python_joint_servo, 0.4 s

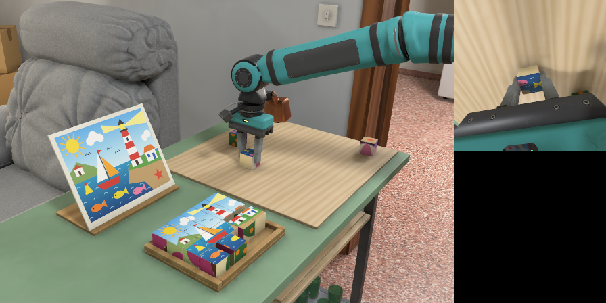R joints -6 13 97 0 70 96, 769 77 40, 0 0 -100, 100 1 0, 39. Camera 114 1014 577, 56 -72 -42, -79 -62 1
arm.servo_j([-0.109, 0.226, 1.689, -0.002, 1.220, 1.671])
arm.gripper.move(0.039)

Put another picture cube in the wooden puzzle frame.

arm.servo_j([-0.114, 0.209, 1.645, -0.003, 1.283, 1.658])
arm.gripper.move(0.033)
